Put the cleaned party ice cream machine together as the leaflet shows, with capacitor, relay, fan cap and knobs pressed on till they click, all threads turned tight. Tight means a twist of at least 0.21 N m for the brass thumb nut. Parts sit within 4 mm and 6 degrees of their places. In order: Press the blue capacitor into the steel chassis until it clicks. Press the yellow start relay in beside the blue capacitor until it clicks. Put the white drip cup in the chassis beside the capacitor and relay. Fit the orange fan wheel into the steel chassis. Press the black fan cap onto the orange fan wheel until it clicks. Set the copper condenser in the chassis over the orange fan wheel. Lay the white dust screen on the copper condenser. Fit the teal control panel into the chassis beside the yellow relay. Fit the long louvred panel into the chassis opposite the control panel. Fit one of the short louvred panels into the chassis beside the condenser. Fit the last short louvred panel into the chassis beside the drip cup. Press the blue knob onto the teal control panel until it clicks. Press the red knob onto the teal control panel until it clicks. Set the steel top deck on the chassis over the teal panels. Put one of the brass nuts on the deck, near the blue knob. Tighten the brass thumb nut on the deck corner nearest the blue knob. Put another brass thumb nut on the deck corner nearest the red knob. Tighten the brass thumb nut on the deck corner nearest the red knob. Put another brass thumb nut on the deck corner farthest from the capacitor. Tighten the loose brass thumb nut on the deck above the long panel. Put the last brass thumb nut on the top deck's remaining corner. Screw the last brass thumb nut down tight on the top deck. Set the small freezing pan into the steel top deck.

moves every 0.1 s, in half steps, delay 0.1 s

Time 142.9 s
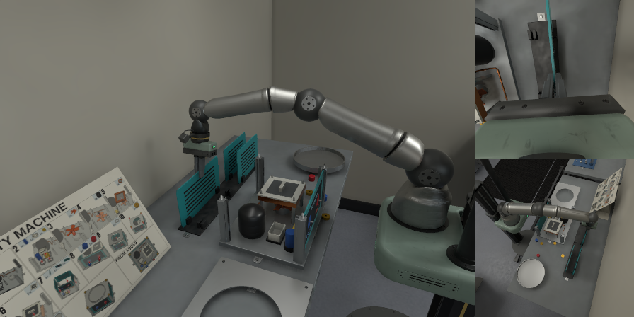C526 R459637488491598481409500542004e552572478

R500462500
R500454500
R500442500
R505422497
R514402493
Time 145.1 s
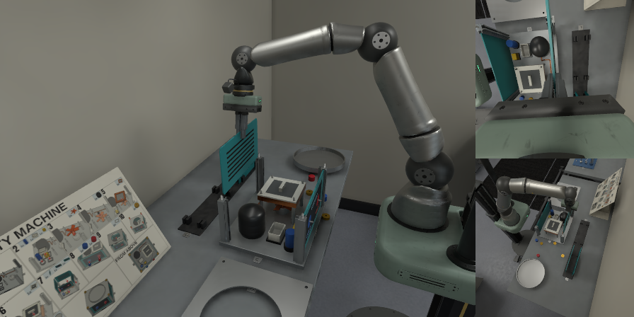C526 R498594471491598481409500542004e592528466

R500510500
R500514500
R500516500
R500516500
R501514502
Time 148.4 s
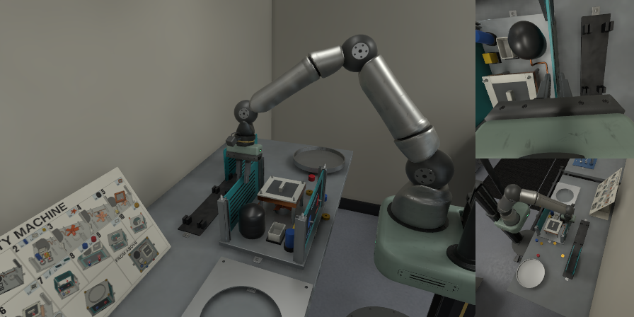C526 R498634471491598481409500542016e583535474

R500462500
R500466500
R500480500
R500490500
hold
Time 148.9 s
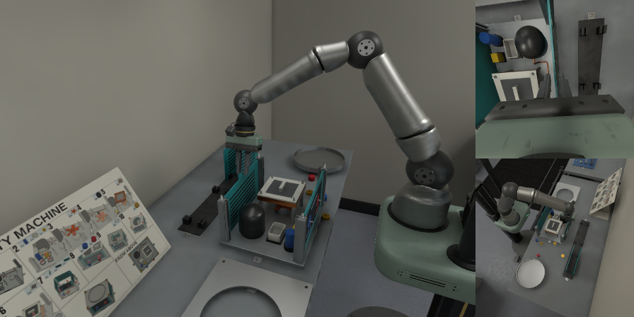C526 R498626471491598481409500542016e586533472

hold
hold
R499492503500508500512
R500482509500520500500
R501476524502538499500
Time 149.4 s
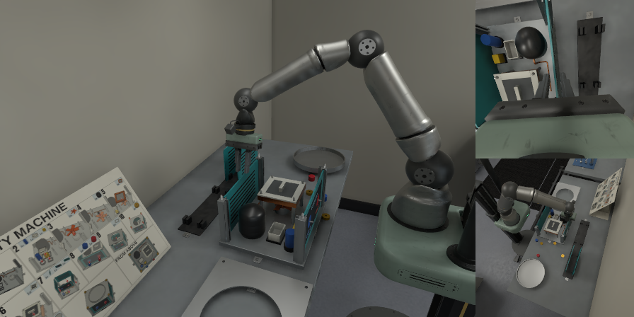C526 R498623472490598482412500548028e587532471

R502478542504554498500
R503486557503564496500
R505496565503570496500
R504500568503570496500
R504498563503570496500
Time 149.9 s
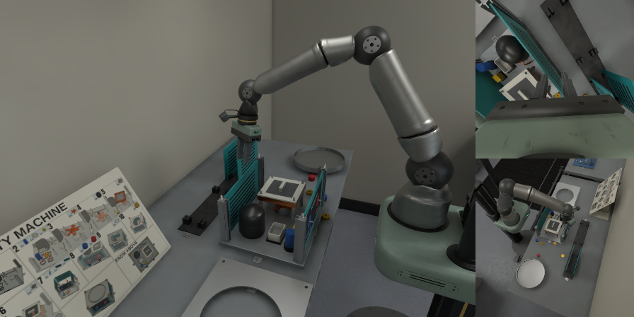C526 R499620487485599492456500590028e588530468

R506500562502572495500
R506500558502572495500
R506500558500572496500
R508502557500570496500
R508502557499570494500
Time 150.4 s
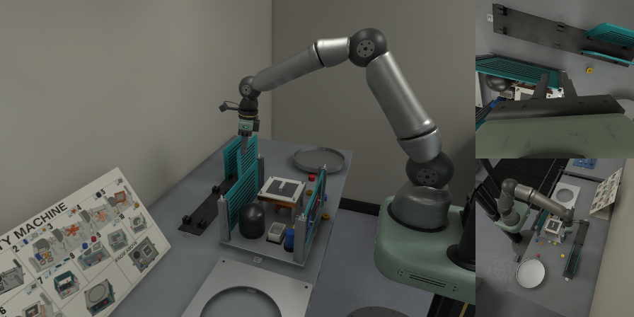C526 R500620504488599503524500597028e585531467

R507500555497572495500
R507500555498572496500
R507500555498572496500
R507500555496570497500
R507502555496570497500
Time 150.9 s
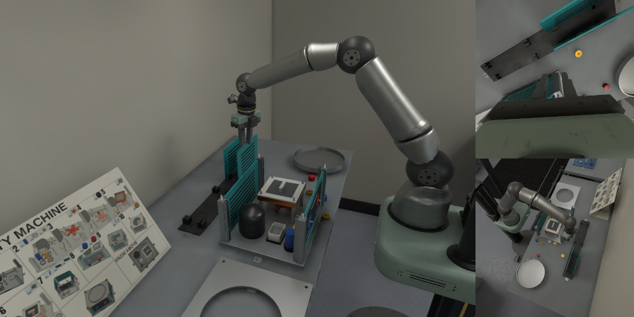C526 R502620520495600505580501560028e578537470

R508502557496572497500
R506500558496572497500
R508500562496570500500
R507500564496570500500
R507500569496568500500
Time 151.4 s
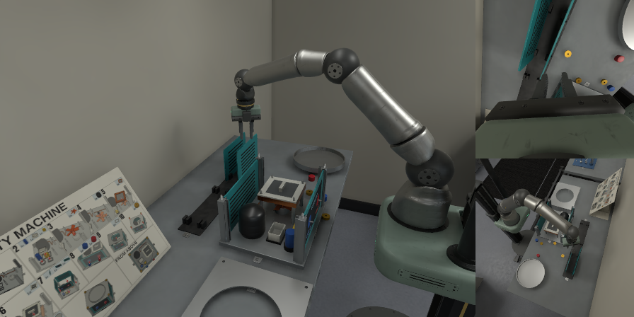C526 R504620536500600502600500494028e571546477

R507504569496562502500
R506514551498546501500
R502522529498528501500
R499522512500512500500
R502518504
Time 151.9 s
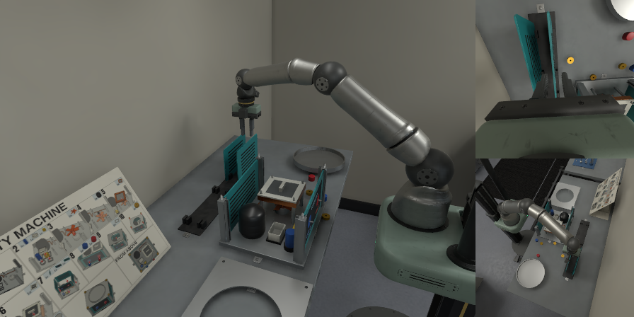C526 R504624548500600500591500458028e568554484

hold
hold
R498500501
hold
hold
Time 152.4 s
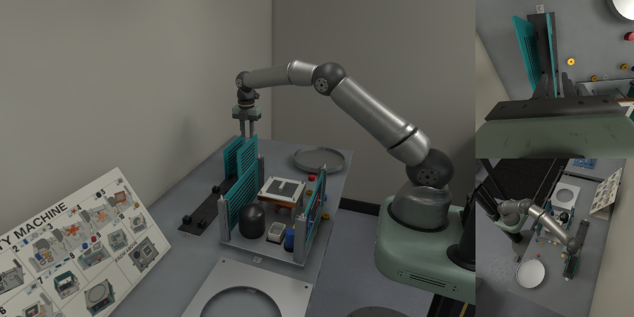C526 R504625548500600500591500458028e567554484

hold
R501506502
R500514504
R497528506
R497538506498500501500
R499542503
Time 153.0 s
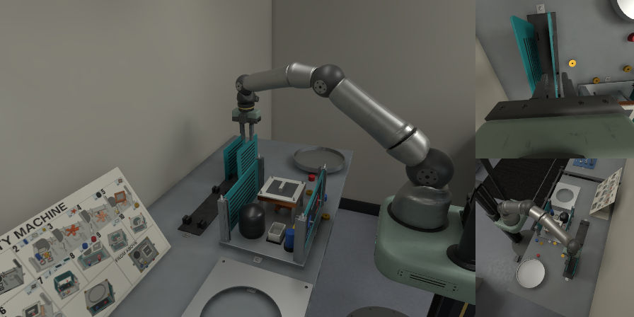C526 R504630549500600500591500458028e567556485

R501538502
R500528500
R500518500
R500508500
hold
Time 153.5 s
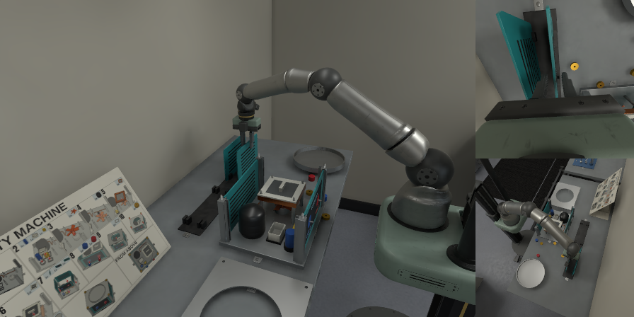C526 R504638549500600500591500458028e565559486

hold
hold
R500500500500502500472
hold
hold
R500500500
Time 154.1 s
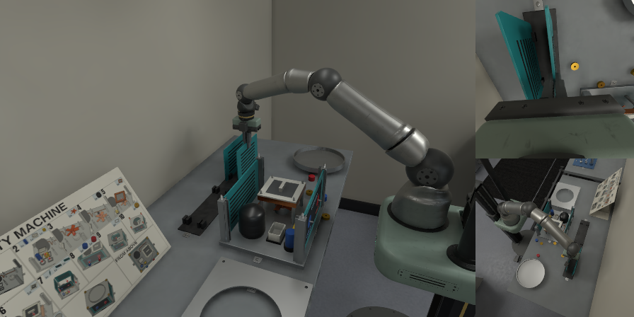C526 R504638549500600500591500458004e565559486

R500494500
R500480500
R500466500
R500462500501498502500
R500452500500492500500
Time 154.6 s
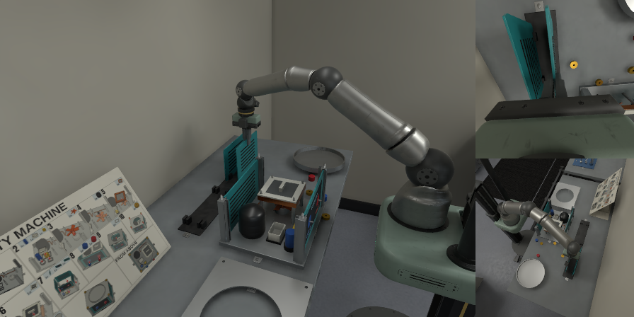C526 R504632549499600500591500458004e566557486

R500436500500486500500
R503414496500476500500
R508390489500462500500
R515378476500448500500
R526380459500436500500
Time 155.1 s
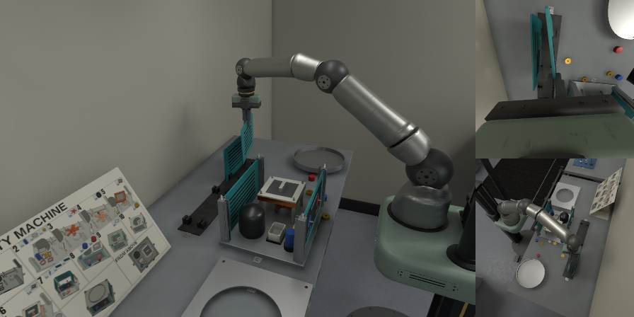C526 R506606547500600500599500487004e571551484

R535396443500430500500
R546418428500430500500
R554442413500430500500
R563464397500432500500
R570480388500436500500
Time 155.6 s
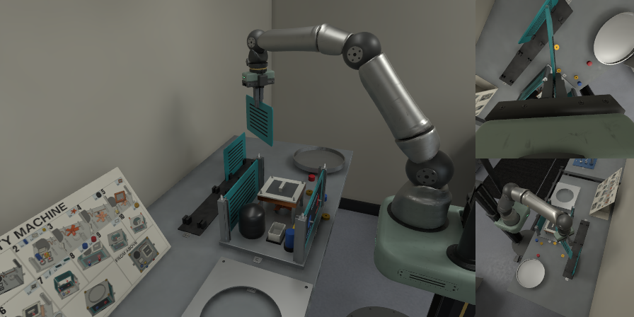C526 R519586525499600500585501552004e590529468

R571494386499440498500
R569504387499446498500
R568512389499450498500
R559522410499458498500
R537534442500472500500
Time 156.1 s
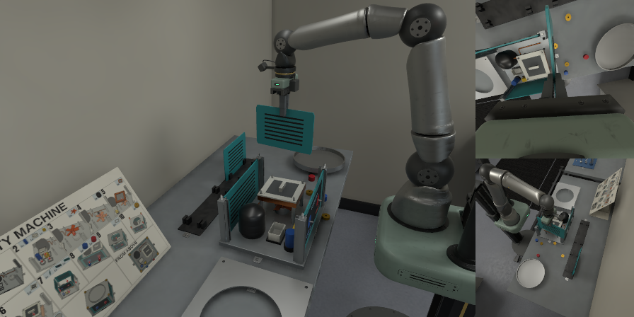C526 R537588498500600500552500586004e611518452

R516536471500484500500
R505526488
R501514497
hold
hold
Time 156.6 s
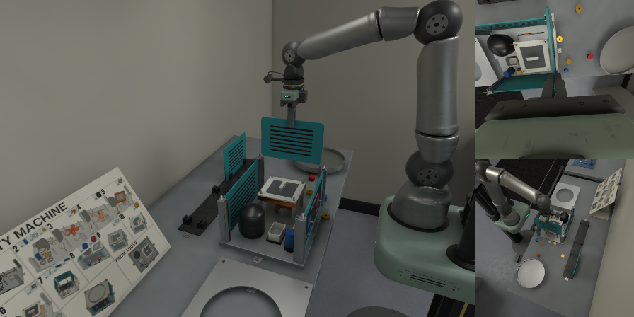C526 R541595492500600501542500591004e618516447

hold
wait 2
R500504500497498499500
R500510500
R499514503
R500516500
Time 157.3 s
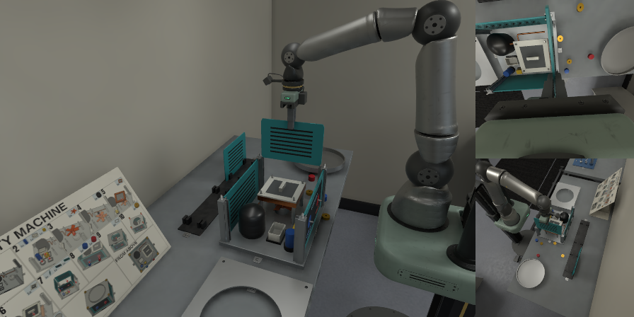C526 R541597492500600499542501591004e617516448

R500516500
R500514500
R500510500
hold
hold
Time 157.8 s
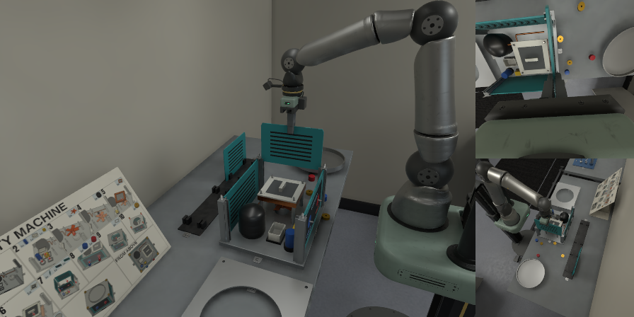C526 R541600492500600499542501591004e616517448

hold
R500508500
R500524500
R500548500
R500568500
R500580500
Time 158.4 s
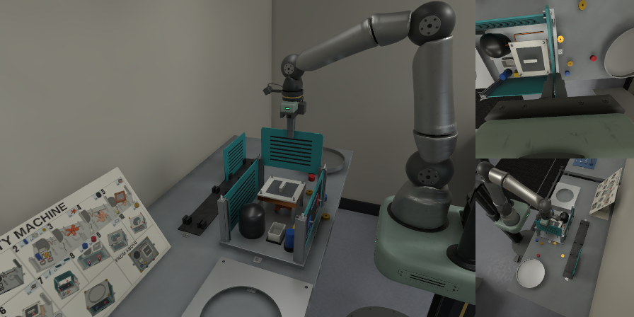C526 R541606492500600499542501591004e614517449

R500584500
R500582500
R500576500
R500556500
R500536500
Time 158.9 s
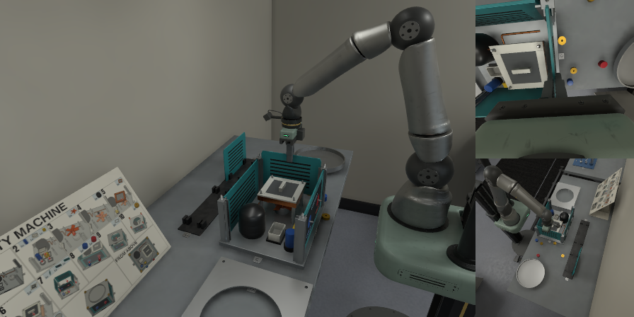C526 R541629492500600499542501591004e605520455

R500520500
R500512500
hold
hold
R500502500500500500512
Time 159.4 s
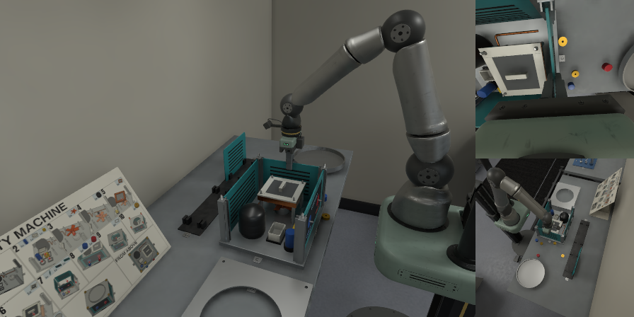C526 R541635492500600499542501591004e602521456

hold
hold
hold
R500496500
R500488500
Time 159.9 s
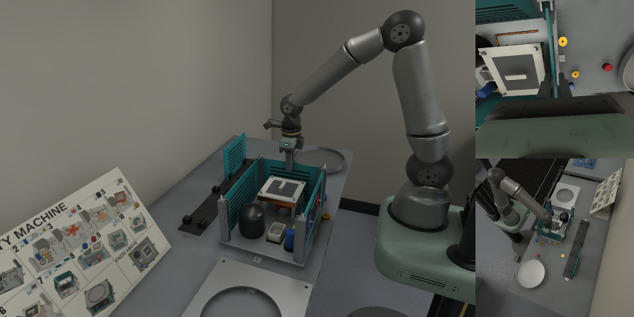C526 R541635492500600499542501591016e602521457

R500476500
R500464500
R500464500
R500472500
R500484500
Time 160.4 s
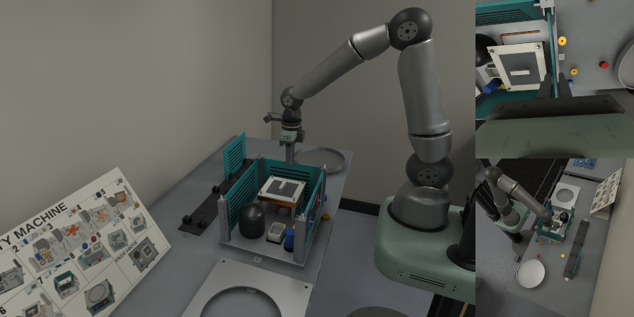C526 R541628492500600499542501591016e606519454

hold
hold
hold
R495488507501508502512
R485476519502518504500
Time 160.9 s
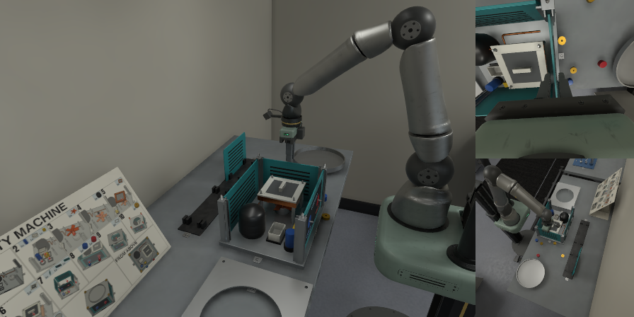C526 R540625493500600500544501590024e607519454

R463474542504532507500
R443480568507548510500
R431488584510560511500
R428492590513566511500
R429498592515568510500
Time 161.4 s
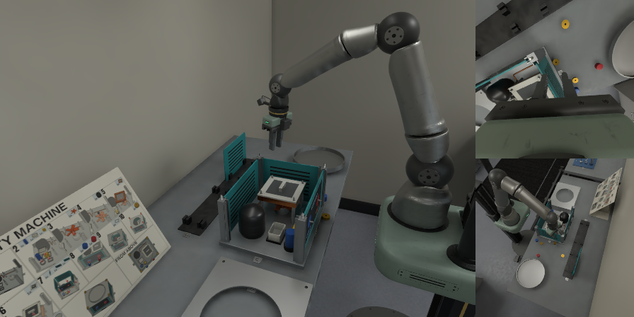C526 R527620509493600507576500565028e600522458

R430500591515568508500
R430500591516566505500
R430500591518566504500
R430500594519568501500
R430500594518566500500
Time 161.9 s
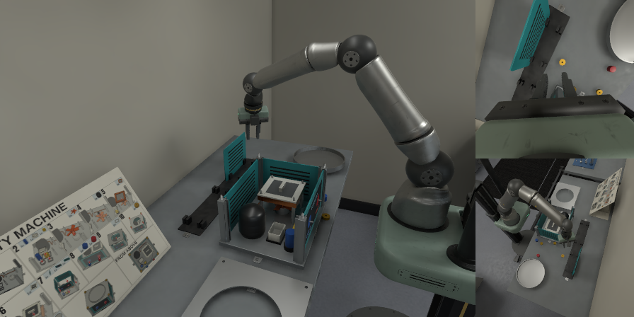C526 R505619537501596527600500499028e573539466

R438502580515552499500
R450500565512538498500
R458500558511532499500
R465514545506526499500
R478524532504518498500
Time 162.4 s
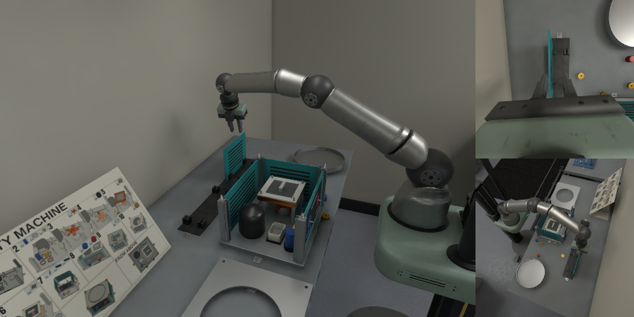C526 R491620554514593533592500461028e555567479

R491524516
R496518505
R500508500
hold
hold
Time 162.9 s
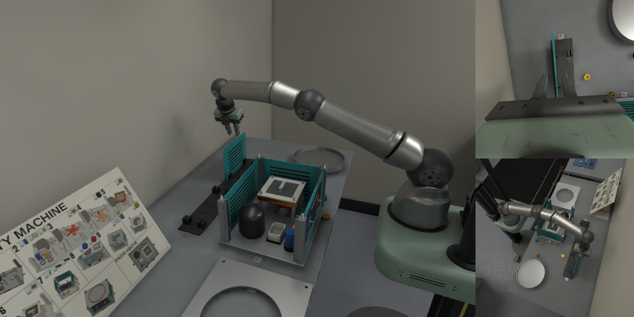C526 R490624556516593534591500458028e553574482

R499500498
hold
R500500500
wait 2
R500506500
R502516499
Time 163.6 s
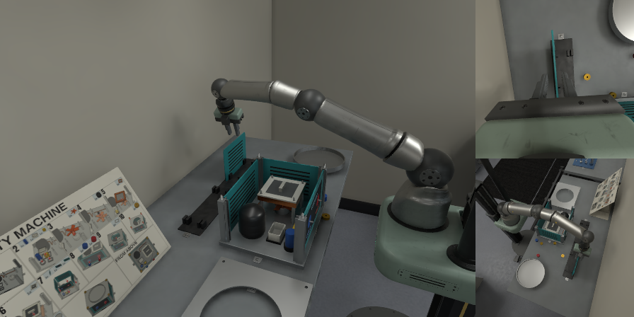C526 R490625556516593534591500458028e553573482

R502528499502500499500
R502538499
R500542500
R500538500
R500526500
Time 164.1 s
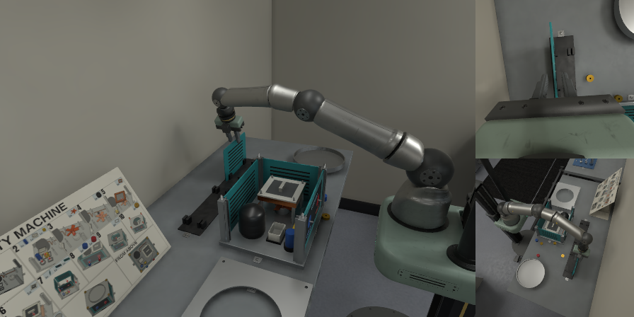C526 R490635556516592535591500458028e552574480

R500516500
R500508500
hold
hold
hold
R500500500501500502472
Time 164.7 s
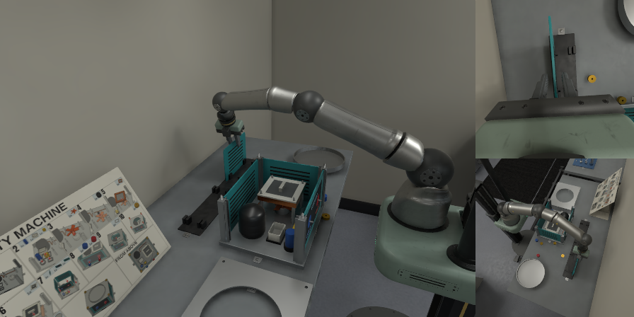C526 R490637556516592534591500458028e552574480

hold
hold
hold
R500498500
R500488500
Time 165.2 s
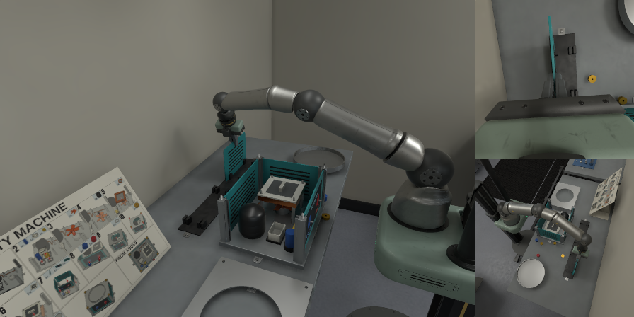C526 R491637556515592535591501458004e552573480

R500474500
R500462500
R500456500500498500500
R500442500500494500500
R499424498500488500500
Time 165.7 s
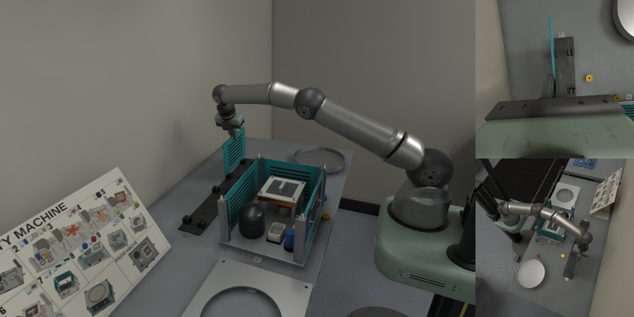C526 R490626556515593535592501460004e554571480

R500400487500480500500
R501382472500472500500
R505380450500464500500
R507394428500458500500
R510414404500454500500
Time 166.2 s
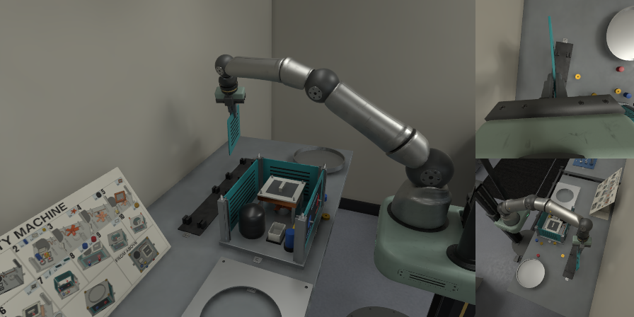C526 R491597545503593538599501489004e563551471

R515432391499454498500
R515452379499454498500
R514468373500456500500
R517482369500458500500
R517492369499460498500
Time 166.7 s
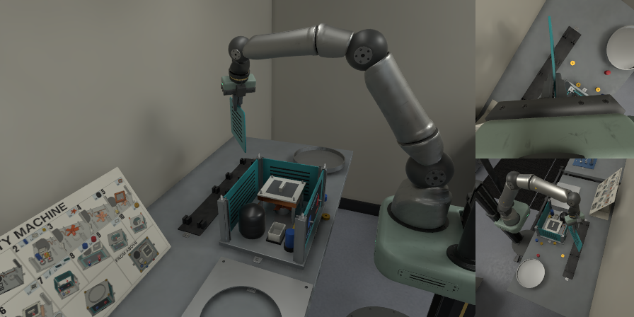C526 R496585511487592536595500533004e585527451

R517496369499462498500
R518498366498462501500
R518498366498462501500
R519498368499464498500
R519500368499464498500
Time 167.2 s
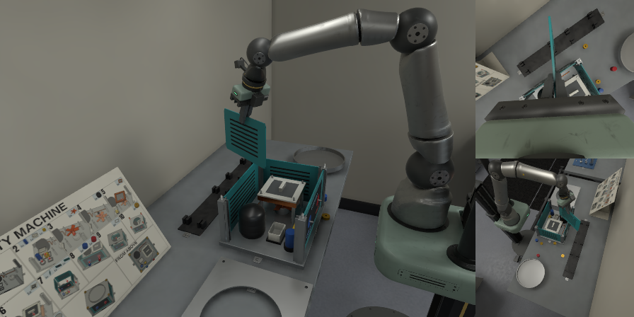C526 R502584475475593529576500565004e604519442

R518500366500466500500
R519502368500468500500
R517506369499468498500
R519512373499470498500
R516516381500472500500
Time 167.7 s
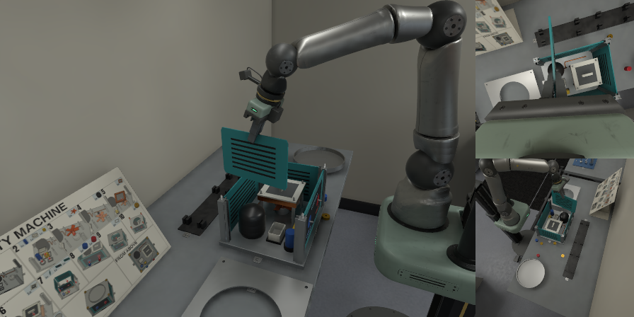C526 R507586438468593520552500585004e615516437

R512526412500480500500
R509532448498488501500
R502528478498492501500
R502518495
hold
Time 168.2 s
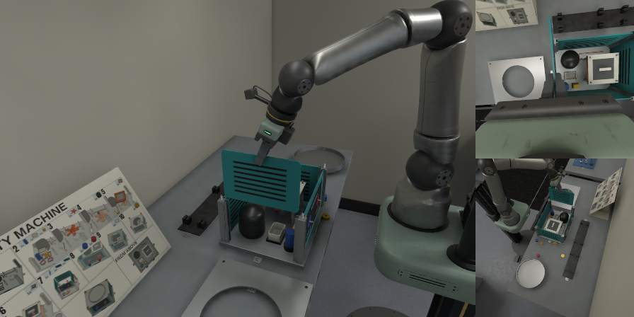C526 R509593424465592516542500591004e615516436

R500502500
hold
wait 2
R501504502
R501510502499500498500
R500514500
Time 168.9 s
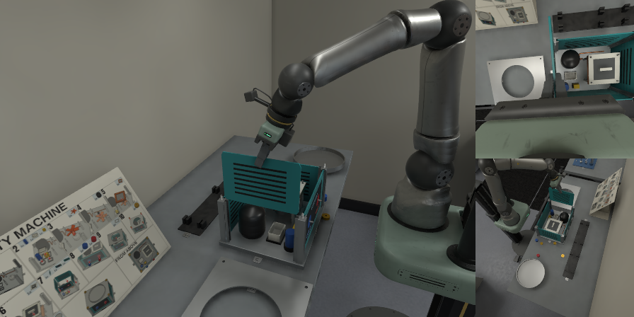C526 R510594424465593516542500591004e615516436

R500516500
R500518500
R500516500
hold
R502502499
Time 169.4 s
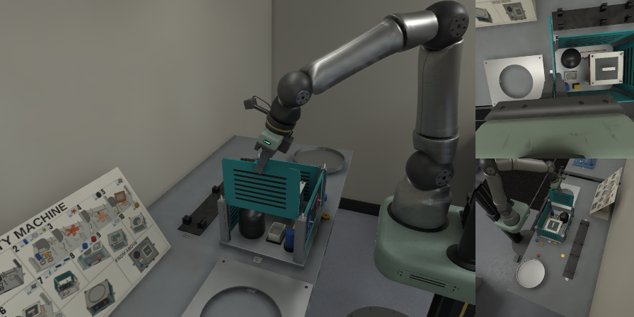C526 R509599424466593515542500591004e613517436

hold
hold
R500510500
R500524500
R500546500
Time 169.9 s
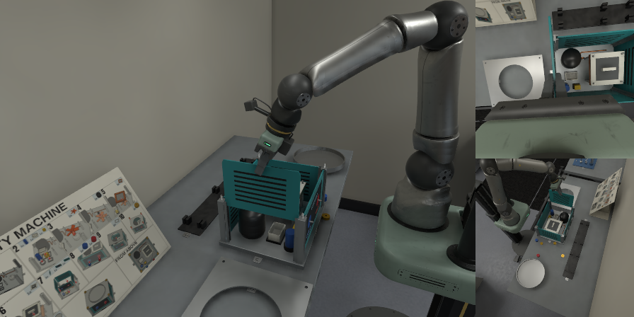C526 R509600424466593515542500591004e613517436

R501566502
R501582502
R502586499
R502584499
R500576500
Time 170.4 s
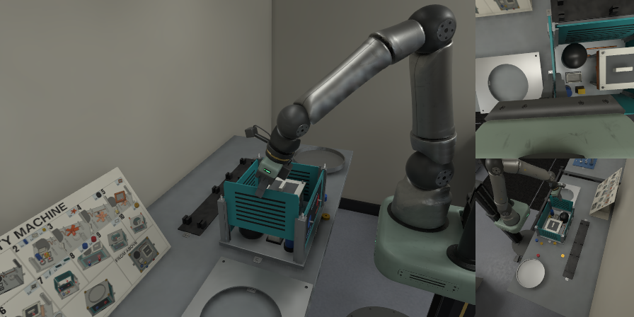C526 R509619425466593515542500591004e605519434

R500556500
R501536502
R503520501
R503510501
R500504500
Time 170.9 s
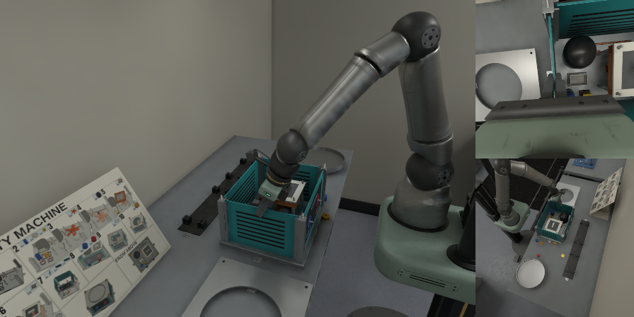C526 R509634424466593515542500591004e597521432

hold
hold
R501502502501500497512
hold
hold
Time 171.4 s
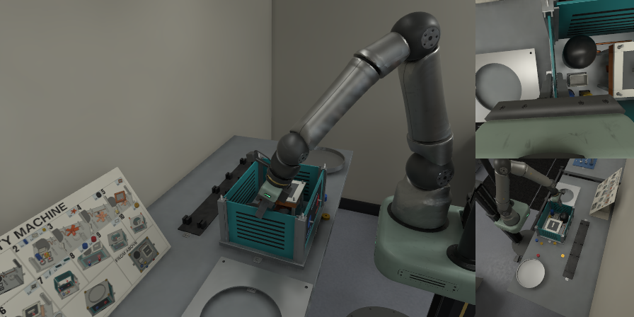C526 R509634425466593516542500591016e597522432

hold
R499496498
R499490498
R500480500
R500468500
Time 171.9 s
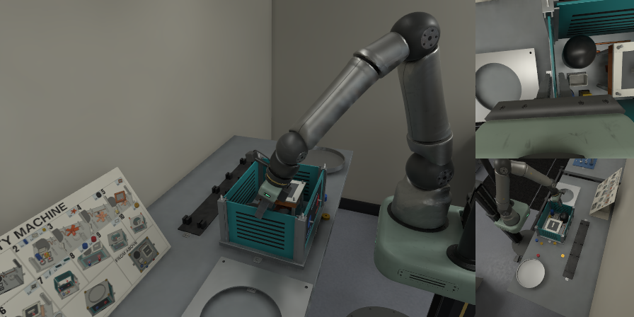C526 R509633425467593516542499591016e598521432

R500468500
R501476502
R500486500
R500494500
hold
